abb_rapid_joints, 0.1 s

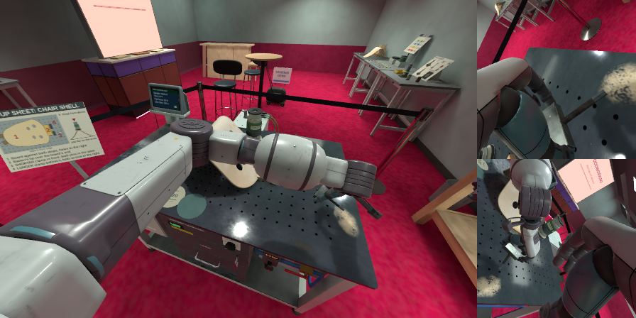R joints -29 66 70 133 -75 58 136, 466 -439 1225, 50 0 -86, 49 83 28, 64, tips 22 16 153, 30 100 154, 6 100 155. L joints 97 8 -95 102 36 -84 59, 645 -213 980, 20 28 -94, -84 55 -2, 45, tips 21 -13 153, 22 -103 155, 9 -55 79. Torso joints 514. Base. Head 14 40. Camera 175 21 1495, 74 19 -65, 25 -97 0
T_ROB_R: MoveAbsJ [-29.2,65.6,70.2,132.8,-74.8,58.4,136.2], vmax, fine, tool0;
T_ROB_R: g_MoveTo 63.8;
T_ROB_R: Set_thumb [21.6,15.8,153.3];
T_ROB_R: Set_index [29.8,99.9,154.4];
T_ROB_R: Set_middle [5.7,100.2,154.6];
T_ROB_L: MoveAbsJ [97.4,8.4,-94.8,102.2,35.9,-84.1,58.6], vmax, fine, tool0;
T_ROB_L: g_MoveTo 45.4;
T_ROB_L: Set_thumb [21.3,-13.4,153.5];
T_ROB_L: Set_index [21.7,-103.4,154.8];
T_ROB_L: Set_middle [8.7,-55.2,78.6];
Set_torso [513.7];
Set_base [0.0,0.0,0.0];
Set_head [14.4,40.4];

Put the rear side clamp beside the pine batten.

T_ROB_R: MoveAbsJ [-29.4,65.6,70.0,132.8,-74.9,58.4,136.3], vmax, fine, tool0;
T_ROB_R: g_MoveTo 64.0;
T_ROB_R: Set_thumb [21.6,15.7,153.3];
T_ROB_R: Set_index [30.0,99.4,154.3];
T_ROB_R: Set_middle [5.7,100.4,154.6];
T_ROB_L: MoveAbsJ [97.3,11.9,-93.2,99.8,36.9,-82.6,59.0], vmax, fine, tool0;
T_ROB_L: g_MoveTo 29.9;
T_ROB_L: Set_thumb [22.5,-40.0,150.3];
T_ROB_L: Set_index [24.3,-78.0,151.9];
Set_base [-0.1,0.0,0.0];
